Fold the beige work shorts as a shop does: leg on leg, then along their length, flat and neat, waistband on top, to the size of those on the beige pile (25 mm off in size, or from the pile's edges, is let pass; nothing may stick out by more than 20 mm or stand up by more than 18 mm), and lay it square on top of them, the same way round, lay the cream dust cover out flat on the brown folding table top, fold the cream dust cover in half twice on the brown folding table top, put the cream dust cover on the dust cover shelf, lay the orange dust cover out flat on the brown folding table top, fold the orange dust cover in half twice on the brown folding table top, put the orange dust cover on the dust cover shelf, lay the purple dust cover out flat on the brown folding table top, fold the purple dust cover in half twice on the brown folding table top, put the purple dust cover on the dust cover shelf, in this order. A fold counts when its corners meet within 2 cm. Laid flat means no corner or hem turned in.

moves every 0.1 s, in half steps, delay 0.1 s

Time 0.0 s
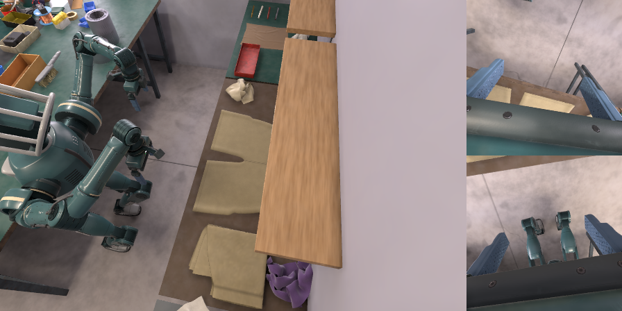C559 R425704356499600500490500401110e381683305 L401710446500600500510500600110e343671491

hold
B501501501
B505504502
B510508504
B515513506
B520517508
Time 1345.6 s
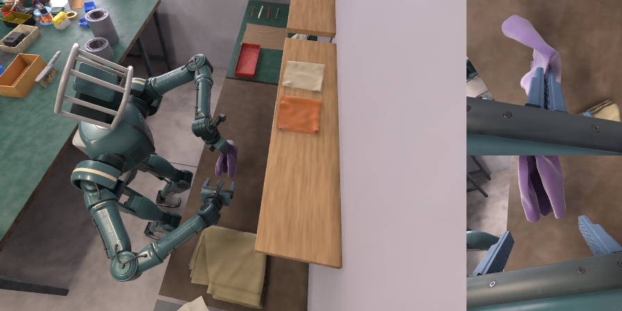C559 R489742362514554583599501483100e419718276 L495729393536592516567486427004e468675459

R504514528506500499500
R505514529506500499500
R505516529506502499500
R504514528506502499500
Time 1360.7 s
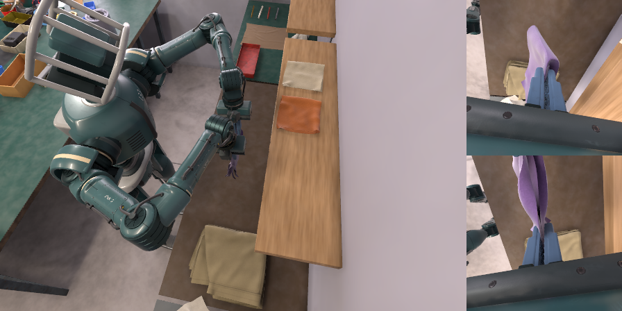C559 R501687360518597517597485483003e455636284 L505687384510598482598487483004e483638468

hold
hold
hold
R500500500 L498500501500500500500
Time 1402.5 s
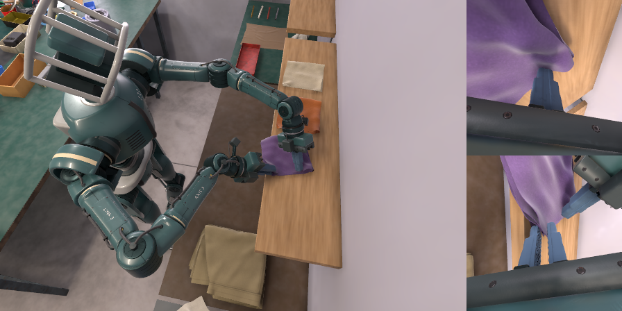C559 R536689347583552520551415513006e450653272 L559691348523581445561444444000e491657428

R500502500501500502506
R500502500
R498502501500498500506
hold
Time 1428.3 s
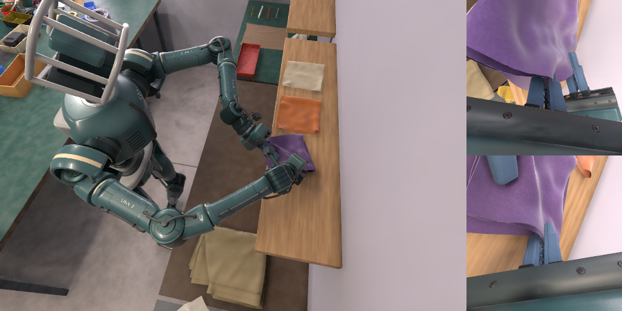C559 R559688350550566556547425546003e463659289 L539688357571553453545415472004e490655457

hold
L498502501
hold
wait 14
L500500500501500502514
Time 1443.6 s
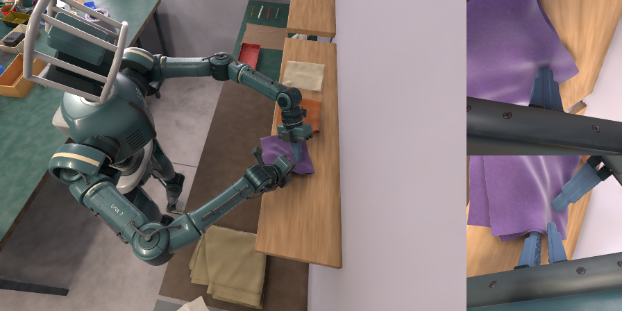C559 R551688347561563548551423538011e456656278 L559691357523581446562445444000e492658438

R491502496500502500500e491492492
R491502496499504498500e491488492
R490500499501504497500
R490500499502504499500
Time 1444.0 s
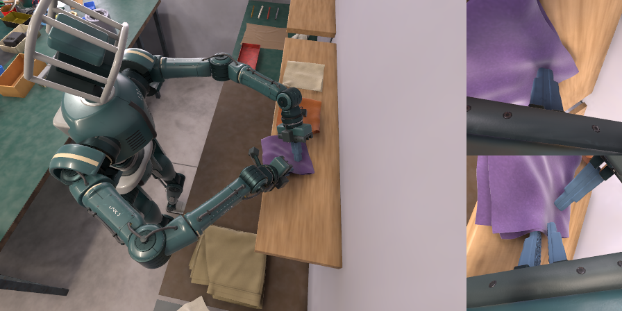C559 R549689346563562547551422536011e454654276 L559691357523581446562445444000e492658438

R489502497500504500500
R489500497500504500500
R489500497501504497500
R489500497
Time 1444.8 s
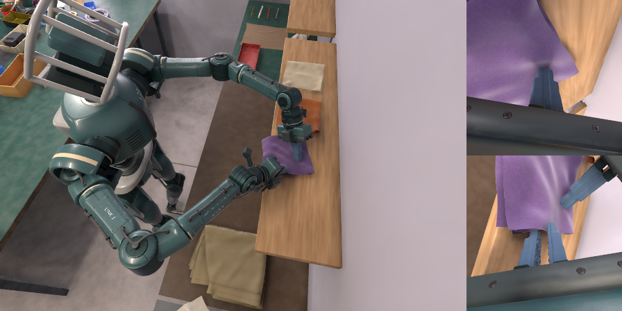C559 R544689345566561544552421533011e450653273 L559691357523581446562445444000e492658438

R489502497500502500500 L500502500
R489502497
R488502500500502500500 L500504500
R490500499
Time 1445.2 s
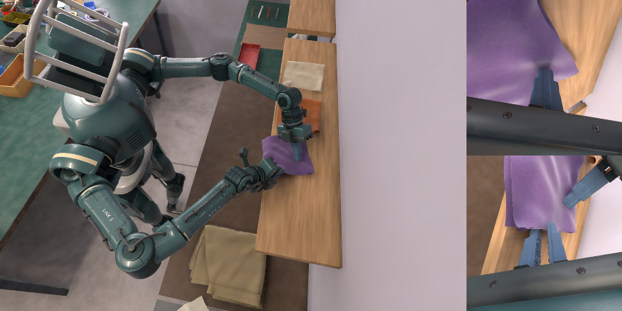C559 R541689345567561543552421532011e449653271 L559691357523581446562445444000e492658438

R493500500500502500500
R497500499 L500502500
R497502499
L500504500
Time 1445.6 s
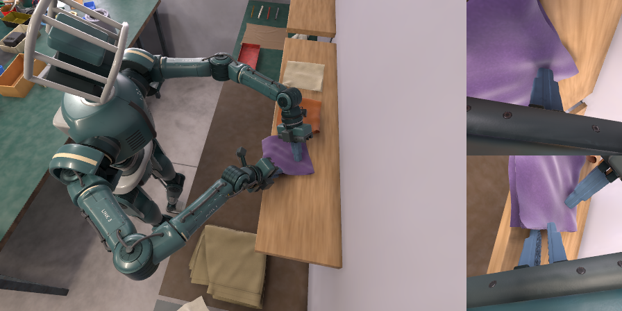C559 R540689344567561542552421532011e448653271 L559691357523581446562445444000e492658438

R500500500
L500502500
hold
R497500499
R495500499 L500504500
R491502496
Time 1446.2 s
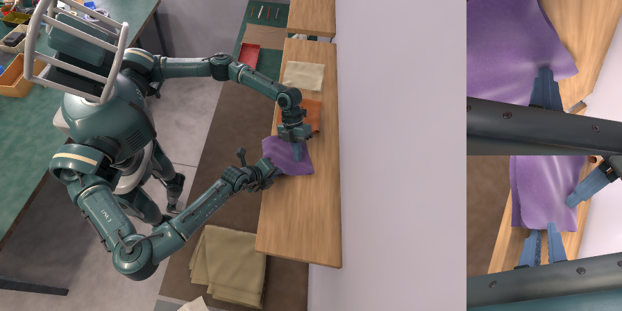C559 R539689344567561542552421532011e448653270 L559691357523581446562445444000e492658438

R487502494 L500502500
R486502492500498500500
R487500489
R489500488e488496491
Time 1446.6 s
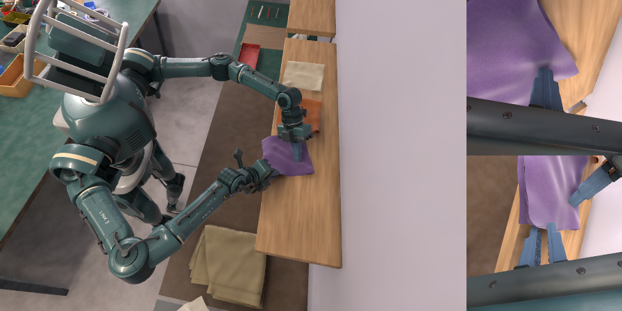C559 R536689342567561543552421532011e445653268 L559691357523581446562445444000e492658438

R489500488e489494493
R489500488
R490500487
R492500486501502497500
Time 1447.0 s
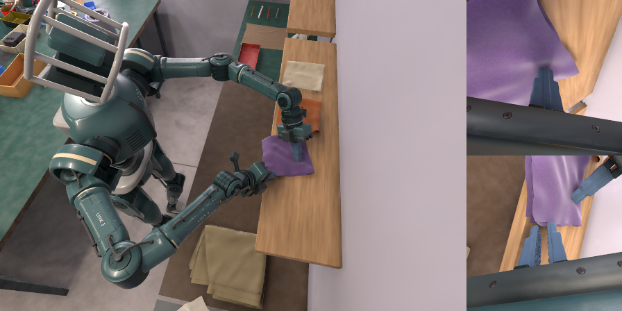C559 R534689340567561543552421532011e442653266 L559691357523581446562445444000e492658438

R492498486503504494500
R495496487506506490500
R498494485506508487500
R498494485506508487500 L500504500
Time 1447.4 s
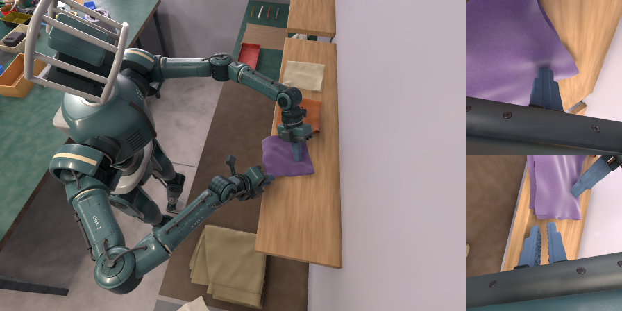C559 R533689337572556542548417528011e438655263 L559691357523581446562445444000e492658438

R496492486507506489500
R495492484507506489500 L500502500
R495494484506506487500
R496496486506506490500
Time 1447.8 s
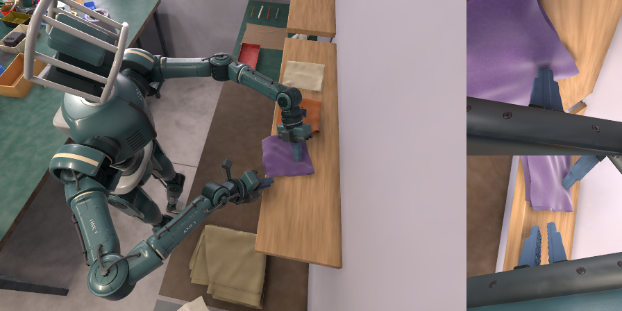C559 R532687334579547541542412521011e434658260 L559691357523581446562445444000e492658438

R498494489505504493500
R498496492503504494500
R499496494
R500498496501502497500
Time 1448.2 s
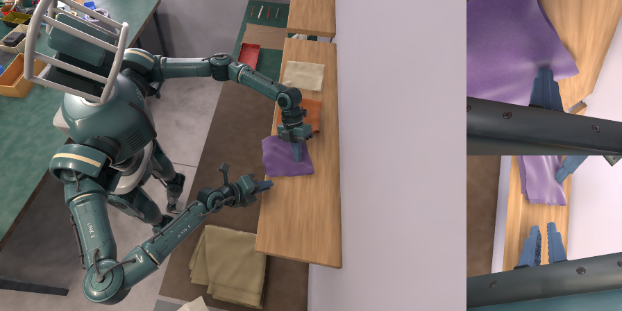C559 R531686332582541539537409517011e432661258 L559691357523581446562445444000e492658438

hold
R500502500
hold
R500500500500500500534
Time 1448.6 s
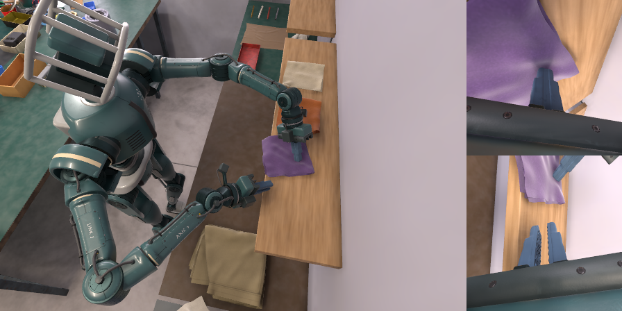C559 R531686331583540539536408517011e431661258 L559691357523581446562445444000e492658438

R500498500 L500496500
R500494500 L500490500
R500488500 L501480502501500497500
R500486500 L500474504501498497500
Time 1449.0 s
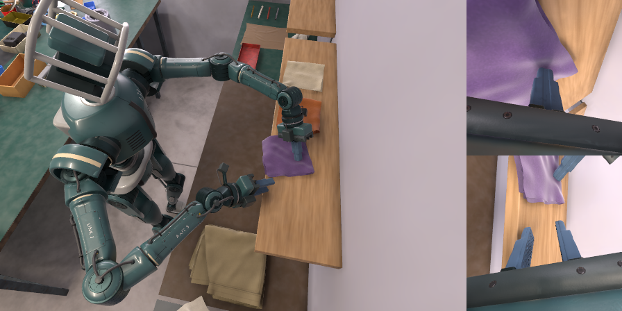C559 R531684331583540539536408517042e431660258 L559689358523581446562445444000e492657438

R500488500 L498480513503488498500
R500494500 L497490518507478496500
R501494502 L494496526509476495500
L492498530508476498500
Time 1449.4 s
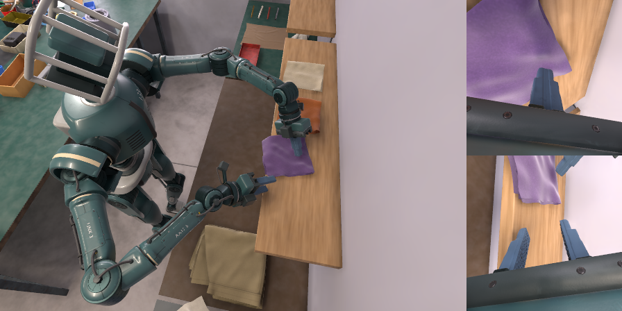C559 R531682331583540539536408516045e431659258 L558686361532582453567445450000e492653443

R500496500 L492498530508476498500
L494498529508476498500e497476518
R499498498 L496506525508480498500
R500498500 L497512518506488499500
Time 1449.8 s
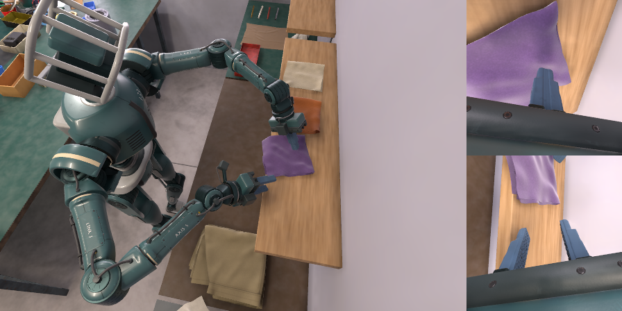C559 R531682331583540539536408517045e431659258 L557686368541584464574447459000e491649448

L500518512503494501500
L501520506
L499518503
L498512501
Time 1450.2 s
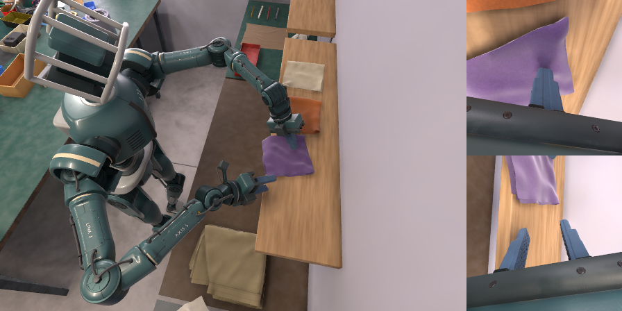C559 R532682331583540539536408517045e431659258 L557690369542584466575447460000e491651449

L500508500
hold
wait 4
L500498500
hold
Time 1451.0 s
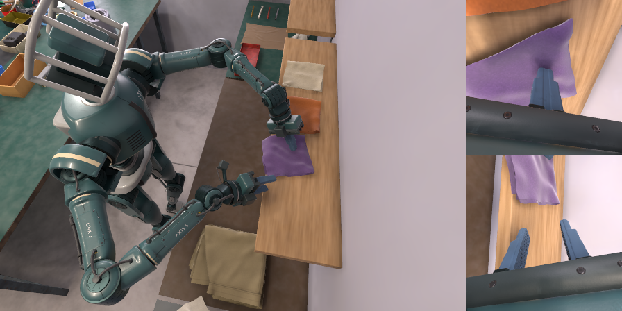C559 R532682331583540539536408517045e431659258 L557691369542585466575447460000e491651449

hold
hold
L500502500
L500504500
L500506500
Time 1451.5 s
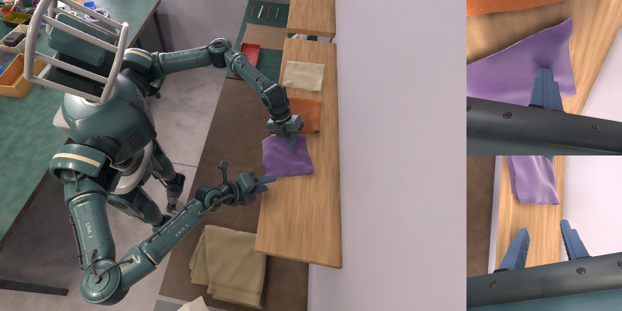C559 R531682331583540539536408517045e431659258 L557691369542584466575447460000e491651449

L500506500
L498506501
hold
L500506500
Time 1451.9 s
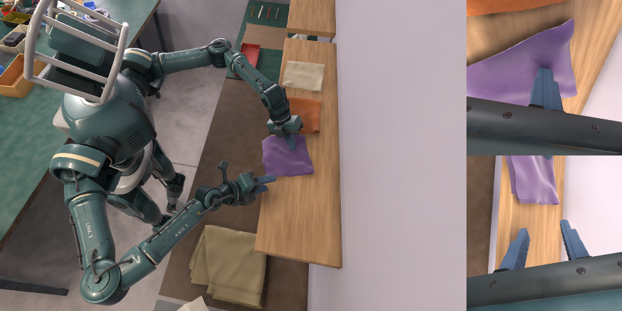C559 R531682331583540539536408517045e431659258 L557691369542584466575447460000e491652450

hold
hold
L500504500
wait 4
L502504499
L506504499
L510504497
L512504497
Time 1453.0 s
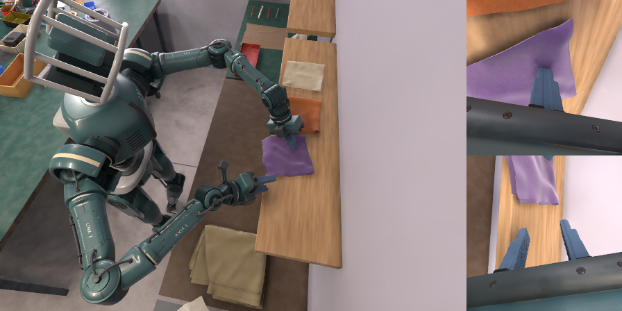C559 R531682331583540539536408517045e431659258 L558691369542584466575447460000e491652449

L512504497
L512502497
L512504497
L512504497
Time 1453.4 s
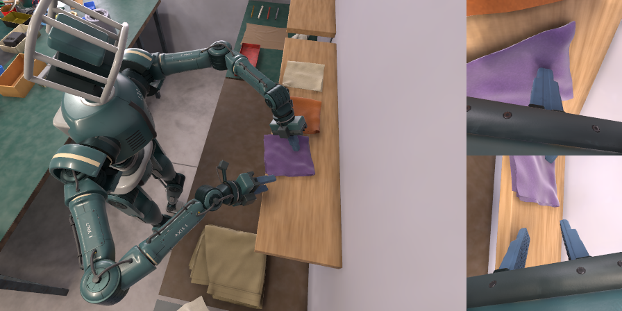C559 R531682331583540539536408517045e431659258 L560691368542584466575447460000e491652446

L512502497
L512504497
L509504499
L504504500
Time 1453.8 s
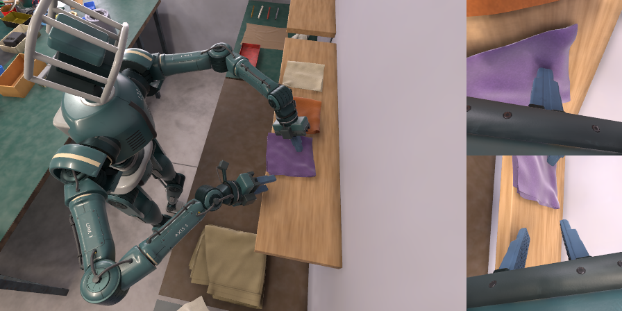C559 R531682331583540539536408517045e431659258 L562691368542584466575447460000e491653444

hold
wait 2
L504504500
L509504499
L512504500
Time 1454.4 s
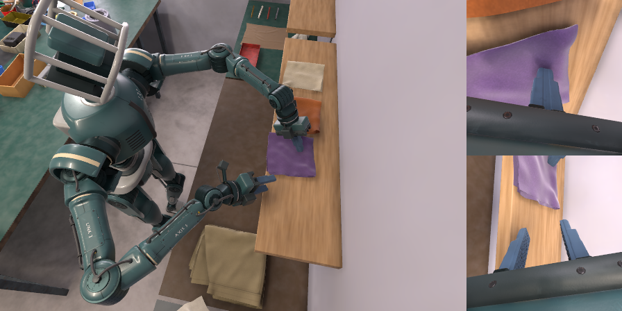C559 R531682331583540539536408517045e431659258 L563691368542584466575447460000e492653444

L512504500
L512504500
L512504500
L512504500
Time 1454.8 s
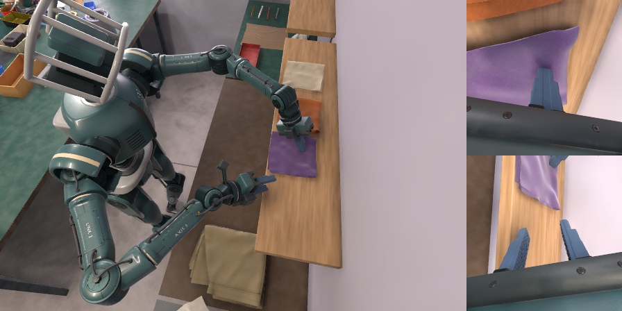C559 R531682331583540539536408517045e431659258 L565691368542584466575447460000e492653442

L513504499
L513502499
L512502500
L512504500
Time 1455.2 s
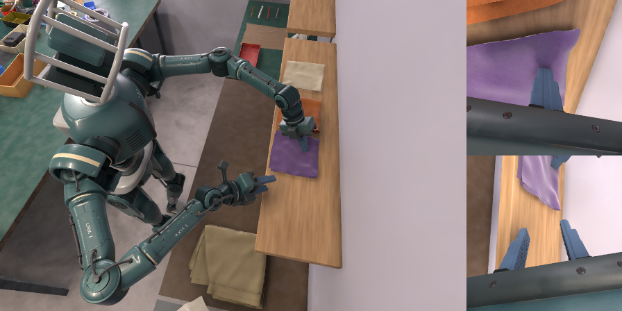C559 R531682331583540539536408517045e431659258 L568691368542584466575447460000e492654439

L512504500
hold
hold
hold
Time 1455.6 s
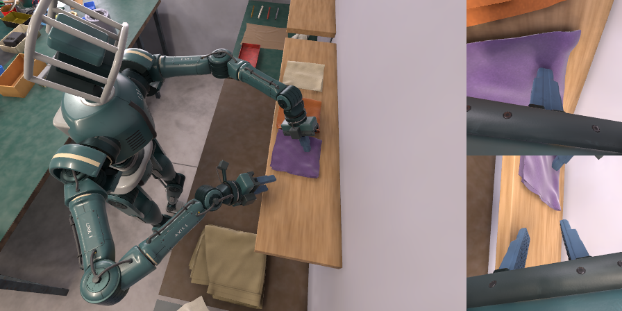C559 R531682331583540539536408517045e431659258 L569691368542584466575447460000e492654438

L500496500
L498492501
L498484501
L497478502
L496474500
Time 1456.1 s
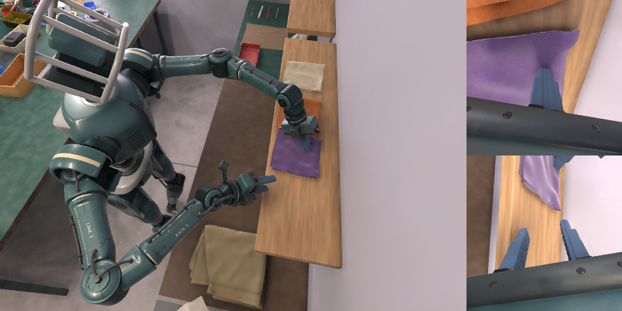C559 R532682331583540539536408517045e431659258 L569689368542585466575447460000e492652438

L496476500
L496478500
L497480502
L498486501
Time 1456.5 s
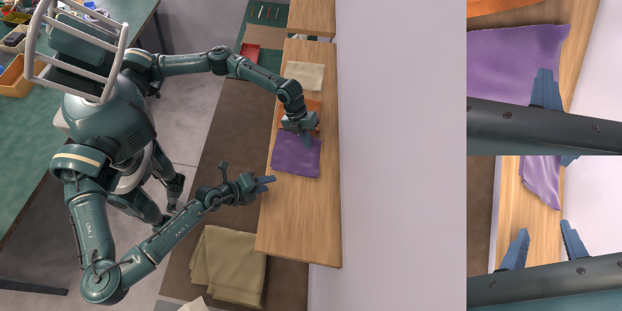C559 R532682331583540539536408517045e431659258 L568684368542584466575447460000e491650438

L498492501
hold
L500498500
hold
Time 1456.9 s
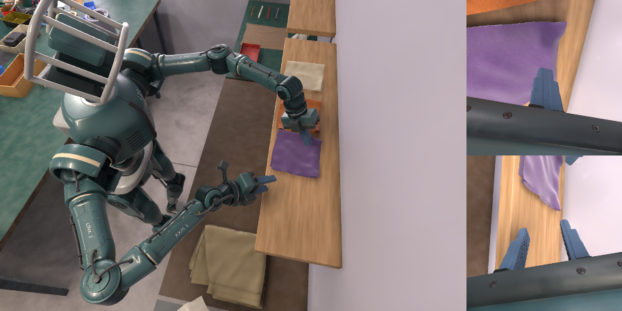C559 R531682331583540539536408517045e431659258 L567682369542584466575447460000e491650438

hold
L489490509499502498540
L475480517496504498540
L460472530495506496540
L448468537494510494540e488488588
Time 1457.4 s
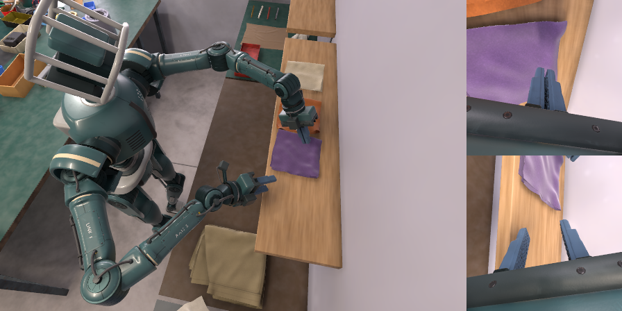C559 R532682331583540539536408516045e431659258 L564680371542583464573445460012e491649448

L442470540493510495540e483490591
L439478542493510495540
L435486544493512495540
L435492544494514494540
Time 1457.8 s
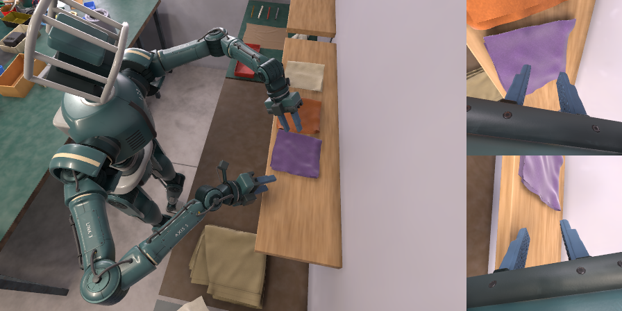C559 R531682331583540539536408517045e431659258 L551674380544579457567440457048e486648467

L435498544495516496538
L434498543495518496500
L433502541495518496500e460514571
L433504541495518496500e457512566
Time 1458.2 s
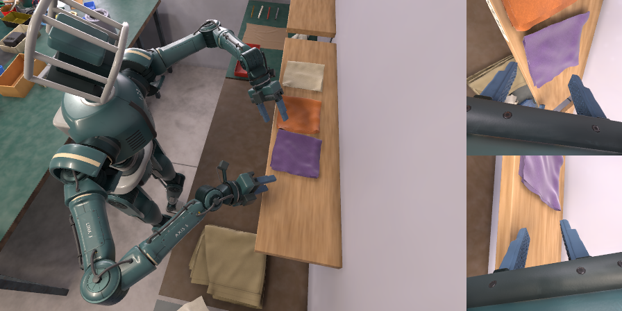C559 R532682331583540539536408516045e431659258 L536673389541575449559435452084e478651483

L434504543495518496500e455518563
L437506543495516496500e452518560
L442510540496514498500e452514553
L450510534496512498500
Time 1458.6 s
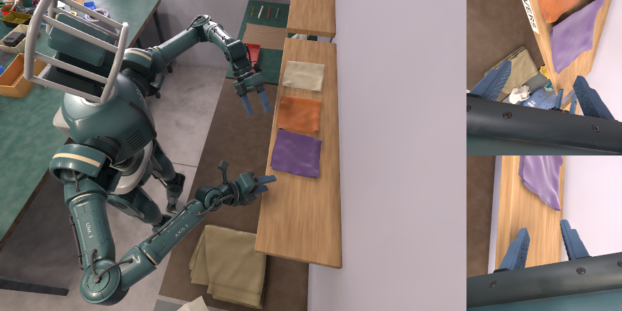C559 R531682331583540539536408517045e431659258 L521674399537572441550431448090e467655496

L461508525497510499500
L473506518499508498500
L487502510
hold
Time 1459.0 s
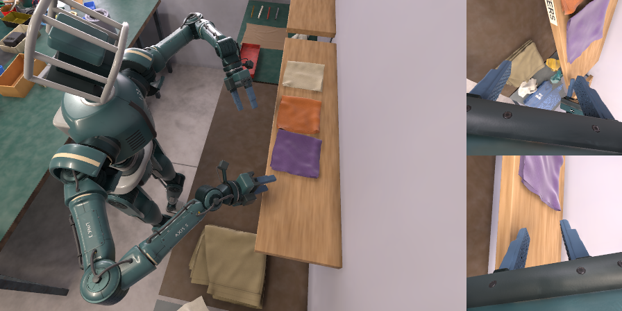C559 R531682331583540539536408517045e431659258 L514676403535570438546429446090e461657502

hold
hold
hold
R488496500500500500515
R473492502
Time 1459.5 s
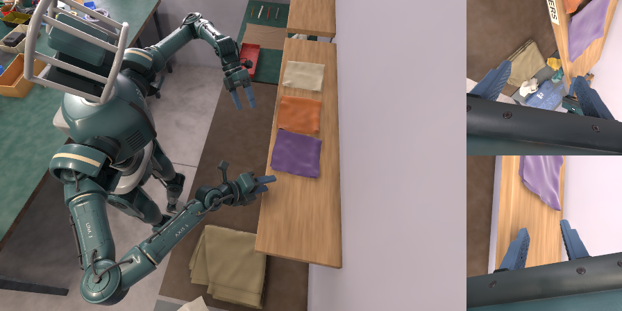C559 R531682331583540539536408517045e431659258 L514676403535570438546430446090e461657502

R458486503
R449482504
R445480504
R445482504
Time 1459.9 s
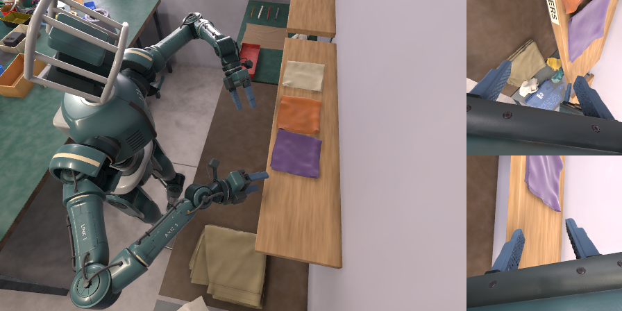C559 R522678332583540539536408516060e424658255 L514676403535570438546430446090e461657502

R449484504
R455484503
R467488503
R479494503
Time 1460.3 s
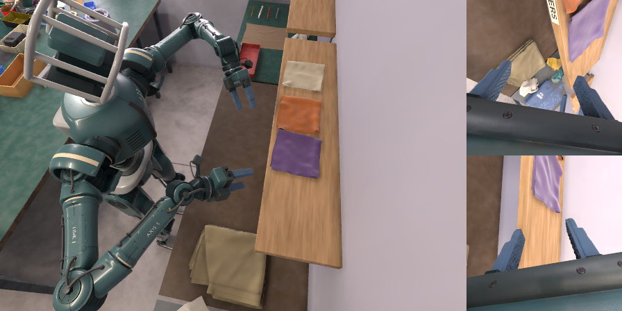C559 R511675332583540539536408516060e417658253 L514676403535570438546430446090e461657502

R489498502
hold
hold
hold
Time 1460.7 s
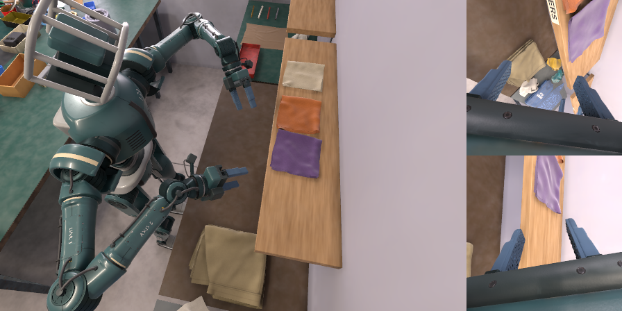C559 R509674332583540539536408516060e417658252 L514676403535570438546430446090e461657502

hold
hold
hold
hold
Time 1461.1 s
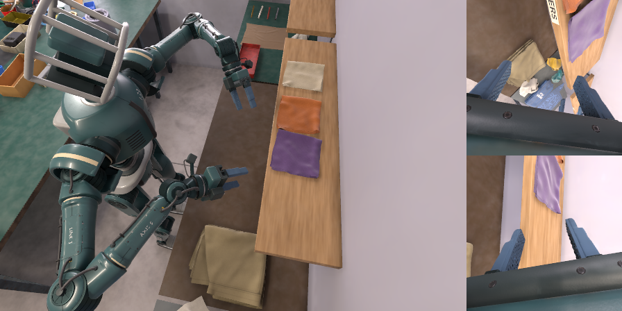C559 R509674332583540539536408516060e417658252 L514676403535570438546430446090e461657502

hold
hold
hold
hold
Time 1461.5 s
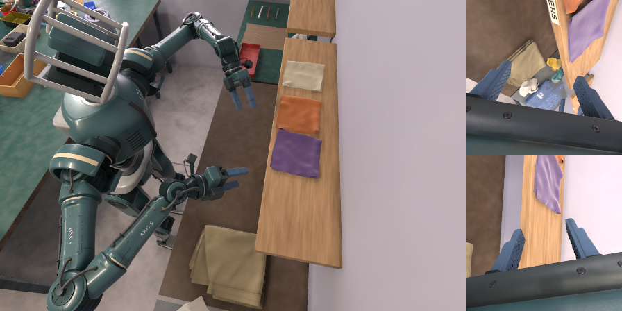C559 R509674332583540539536408516060e417658252 L514676403535570438546430446090e461657502

done
